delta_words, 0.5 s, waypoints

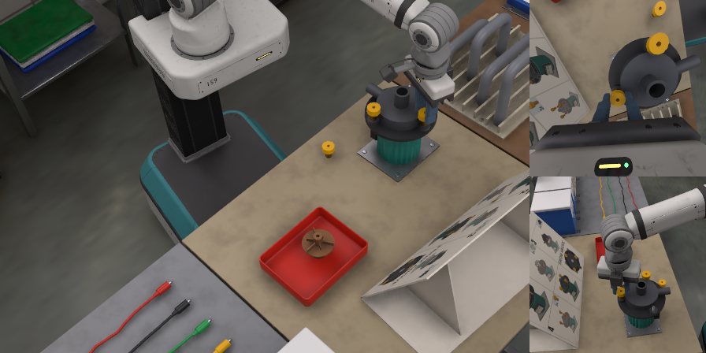R 216 1198 1088, 0 100 0, -40 0 92, 26. Camera 1368, -7 78 62, 100 9 0

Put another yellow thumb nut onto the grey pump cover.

R right 0 cw 44 open 15
